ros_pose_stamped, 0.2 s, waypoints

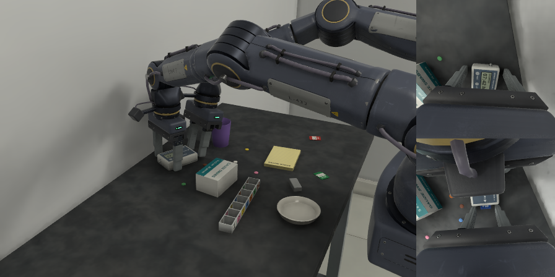R 657 48 22, 7 24 -97, 97 -25 0, 42. L 681 133 20, 1 4 -100, 97 -24 0, 84. Camera 1 771 527, 58 -69 -44, -77 -64 -2
right_pose: {position: {x: 0.6575, y: 0.0475, z: 0.0215}, orientation: {x: -0.785, y: -0.607, z: -0.102, w: 0.077}}
right_gripper: {position: 0.0423}
left_pose: {position: {x: 0.6807, y: 0.1329, z: 0.0196}, orientation: {x: -0.789, y: -0.615, z: -0.016, w: 0.010}}
left_gripper: {position: 0.0836}

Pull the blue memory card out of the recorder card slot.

right_pose: {position: {x: 0.6577, y: 0.0474, z: 0.0188}, orientation: {x: -0.785, y: -0.607, z: -0.102, w: 0.077}}
left_pose: {position: {x: 0.6805, y: 0.1326, z: 0.0188}, orientation: {x: -0.789, y: -0.615, z: -0.018, w: 0.010}}
left_gripper: {position: 0.0470}
